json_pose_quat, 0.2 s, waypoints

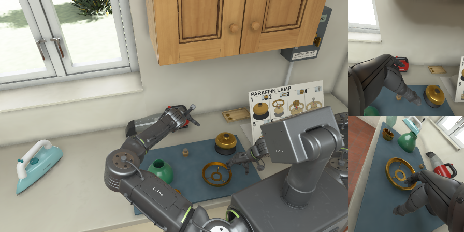R 423 -150 65, 0 0 -100, 72 69 0, 66, tips 13 0 105, 20 79 106, 5 78 105, -8 34 56, -18 33 50. L 602 -8 308, 3 -71 -71, -100 -4 0, 60, tips 13 11 103, 13 -88 104, 6 -36 63, -8 -33 56, -18 -33 50. Base. Camera -164 398 1030, 71 -30 -63, -42 -90 -5
{"right": {"position": [0.423, -0.150, 0.065], "rotation": [0.000, -0.394, -0.919, -0.001], "gripper": 0.066, "thumb": [0.013, 0.000, 0.105], "index": [0.020, 0.079, 0.106], "middle": [0.005, 0.078, 0.105], "ring": [-0.008, 0.034, 0.056], "little": [-0.018, 0.033, 0.050]}, "left": {"position": [0.602, -0.008, 0.308], "rotation": [0.266, 0.665, -0.641, 0.276], "gripper": 0.060, "thumb": [0.013, 0.011, 0.103], "index": [0.013, -0.088, 0.104], "middle": [0.006, -0.036, 0.063], "ring": [-0.008, -0.033, 0.056], "little": [-0.018, -0.033, 0.050]}, "base": [0.000, 0.000, 0.000]}

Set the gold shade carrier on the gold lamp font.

{"right": {"position": [0.424, -0.147, 0.072], "index": [0.020, 0.078, 0.105], "ring": [-0.008, 0.034, 0.055], "little": [-0.018, 0.033, 0.051]}, "left": {"position": [0.601, -0.008, 0.308], "thumb": [0.013, 0.010, 0.103], "index": [0.013, -0.089, 0.104], "middle": [0.006, -0.036, 0.062], "ring": [-0.008, -0.034, 0.056]}}
